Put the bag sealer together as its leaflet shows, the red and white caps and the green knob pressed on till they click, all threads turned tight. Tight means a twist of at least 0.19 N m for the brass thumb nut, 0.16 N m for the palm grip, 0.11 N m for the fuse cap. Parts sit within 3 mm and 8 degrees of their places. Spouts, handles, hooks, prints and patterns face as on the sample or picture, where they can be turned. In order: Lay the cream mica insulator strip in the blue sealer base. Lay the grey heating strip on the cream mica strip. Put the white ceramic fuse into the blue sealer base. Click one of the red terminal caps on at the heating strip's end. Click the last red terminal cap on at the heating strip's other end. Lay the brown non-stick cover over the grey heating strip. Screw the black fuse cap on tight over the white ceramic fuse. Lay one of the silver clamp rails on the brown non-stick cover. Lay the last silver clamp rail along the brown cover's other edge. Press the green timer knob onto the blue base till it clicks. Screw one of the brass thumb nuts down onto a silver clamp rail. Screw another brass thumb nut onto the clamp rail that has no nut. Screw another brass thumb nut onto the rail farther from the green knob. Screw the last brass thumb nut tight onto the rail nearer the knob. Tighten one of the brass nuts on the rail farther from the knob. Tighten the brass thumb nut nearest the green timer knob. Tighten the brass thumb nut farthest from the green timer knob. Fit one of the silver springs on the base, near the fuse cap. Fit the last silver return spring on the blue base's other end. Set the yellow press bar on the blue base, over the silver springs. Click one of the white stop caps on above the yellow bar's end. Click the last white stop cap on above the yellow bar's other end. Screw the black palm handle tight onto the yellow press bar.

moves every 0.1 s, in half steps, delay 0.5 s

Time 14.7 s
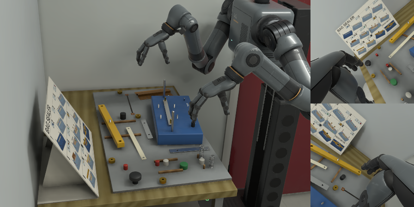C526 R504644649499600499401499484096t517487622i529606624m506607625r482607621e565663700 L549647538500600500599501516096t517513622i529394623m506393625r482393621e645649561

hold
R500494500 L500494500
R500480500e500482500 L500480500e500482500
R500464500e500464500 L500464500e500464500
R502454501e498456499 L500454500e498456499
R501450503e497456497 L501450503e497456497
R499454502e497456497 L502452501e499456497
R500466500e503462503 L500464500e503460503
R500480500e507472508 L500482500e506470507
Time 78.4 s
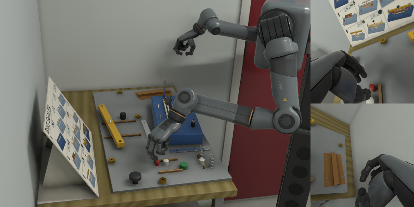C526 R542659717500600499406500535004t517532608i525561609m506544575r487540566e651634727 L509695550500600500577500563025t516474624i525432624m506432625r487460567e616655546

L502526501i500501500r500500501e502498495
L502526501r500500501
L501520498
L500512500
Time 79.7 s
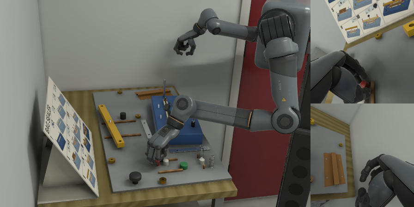C526 R542659717500600499406500535004t517532608i525561609m506544575r487540566e651634727 L508703552501600501577499563019t516471623i525435624m506435625r487460567e615655546

hold
hold
hold
L500500500t500493499i500504500m500505500
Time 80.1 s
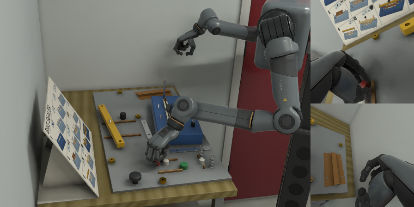C526 R542659717500600499406500535004t517532608i525561609m506544575r487540566e651634727 L508704551501600501581499558020t517472623i525435624m506435625r487460567e616654544

hold
Lm500505500
Lt500496500i500504500m500505500
Lt500502500i500504500m500501500
Lt500500499i500499500m500501499
Lt501495498i500500499m500502498r500500499
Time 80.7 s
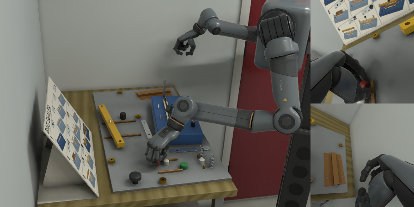C526 R542659717500600499406500535004t517532608i525561609m506544575r487540566e651634727 L508704551501600501581499558019t517471624i525436624m506436625r487460567e616654544

Lt501489497i500502499m500504498r500500497
Lt501488497i500505498m500505498
Lt500492498i500504499m500504499r500500497
Li500505499r500500497
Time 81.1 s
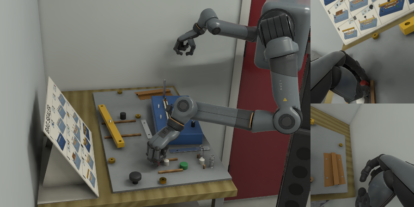C526 R542659717500600499406500535004t517532608i525561609m506544575r487540566e651634727 L508704551501600501581499558010t517467624i525440625m506441625r487460567e616654544

Lr500500497
Lt501492498m500505498r500500497
hold
L500490500r500499497
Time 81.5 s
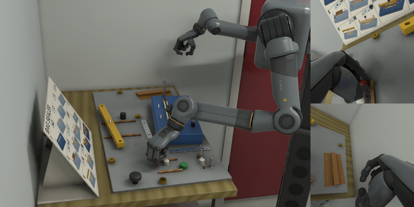C526 R542659717500600499406500535004t517532608i525561609m506544575r487540566e651634727 L508704551501600501581499558008t517464623i525439624m506441624r487460564e616654544

L500474500500502500500t501491497
L501450507r500499498
L501424516500504500500r500499498
L502414534500508500500e486500496
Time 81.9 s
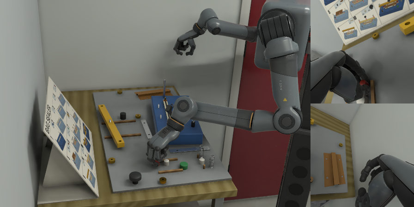C526 R542659717500600499406500535004t517532608i525561609m506544575r487540566e651634727 L508704551501600501581499558008t517465623i525440624m506441625r487460561e616654544

L505416553500510500500e478504499
L505426571500512500500
L506436584500514500500
L509448592501514498500
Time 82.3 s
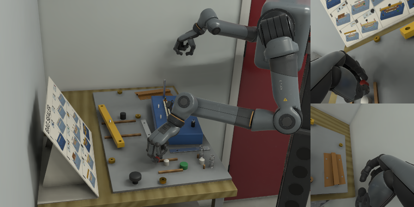C526 R542659717500600499406500535004t517532608i525561609m506544575r487540566e651634727 L509695553500600501582499557008t517464623i525439624m506441624r487459558e616654544

L509460596501514498500
L509468601500516500500
L508476603500516500500e459508532
L509482605501516498500e455506530
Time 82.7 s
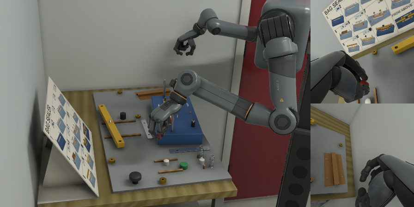C526 R542659717500600499406500535004t517532608i525561609m506544575r487540566e651634727 L510680563500600501586500552008t517464623i525439625m506441624r487458557e612655544

L509488605501514498500e449504525
L507494604502514501500e447502524
L507498604502514501500e453500531
L509502605501516498500e445496530
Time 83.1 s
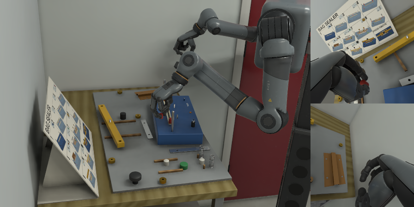C526 R542659717500600499406500535004t517532608i525561609m506544575r487540566e651634727 L512670584500600500591500542008t517464623i525439624m506441624r487458557e605658551

L509506605501516498500e449494534
L510510603502514501500e463496547
L510514603502514501500
L509522601502516501500
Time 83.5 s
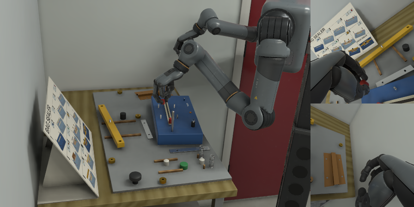C526 R542659717500600499406500535004t517532608i525561609m506544575r487540566e651634727 L514667610500600500595500530008t517464623i525439624m506441624r487458557e591659560

L509530601502516501500
L508538585503512499500
L505542557503510499500e476490513
L504534530e470492493
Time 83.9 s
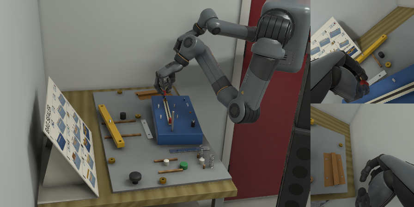C526 R542659717500600499406500535004t517532608i525561609m506544575r487540566e651634727 L516668631500600500598500521008t517464623i525439624m506441624r487458557e584658566

L500516509500502500500
hold
hold
hold
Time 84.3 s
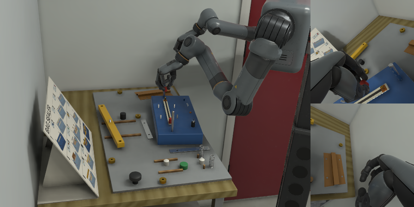C526 R542659717500600499406500535004t517532608i525561609m506544575r487540566e651634727 L518676654501600500600499509008t517464623i525439624m506441624r487458557e578656578

L503510499506500505500e502502481
L503522497510500511500e500502467
L502522495e495500472
L502514496e490498484
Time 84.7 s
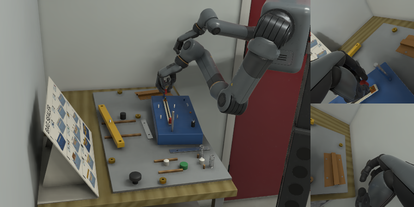C526 R542659717500600499406500535004t517532608i525561609m506544575r487540566e651634727 L518679656501600500600499507008t517464623i525439624m506441624r487458557e576655577

L500510500e487496490
L499508502t500492498i500505498r500499500e486494492
L500508500e484494491
L500508500e486496492
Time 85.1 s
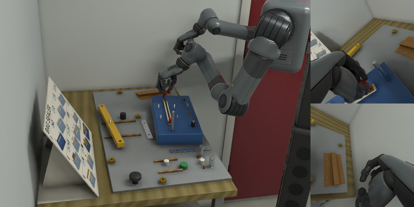C526 R542659717500600499406500535004t517532608i525561609m506544575r487540566e651634727 L519682656497600504600503507008t517464623i525439625m506441624r487458557e576656574

L501506498e491498496
hold
hold
hold
